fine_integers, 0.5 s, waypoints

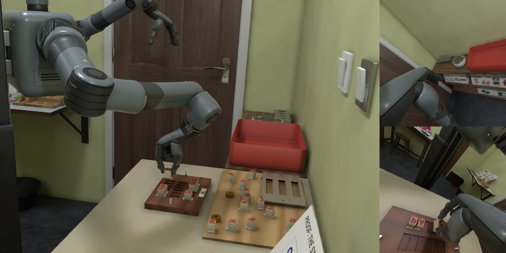R 318 -378 76, 0 -1 -100, -44 90 -1, 5, tips 16 31 123, 25 61 125, 6 44 63, -14 42 56. L 588 148 414, 0 0 -100, -100 0 0, 96, tips 17 13 122, 29 -106 123, 6 -107 125, -18 -107 121. Camera -250 -1318 506, 54 80 -26, 83 -55 5
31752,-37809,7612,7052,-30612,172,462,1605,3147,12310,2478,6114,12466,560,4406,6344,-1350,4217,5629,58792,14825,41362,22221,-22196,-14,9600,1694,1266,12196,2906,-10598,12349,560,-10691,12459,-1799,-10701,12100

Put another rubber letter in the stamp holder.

31611,-37481,7376,7214,-30526,318,0,2002,4659,11826,2379,4631,11891,560,4407,6334,-1337,4221,5621,58800,14773,41358,22216,-22198,-14,9600,1694,1266,12196,2906,-10598,12349,560,-10690,12459,-1799,-10701,12100
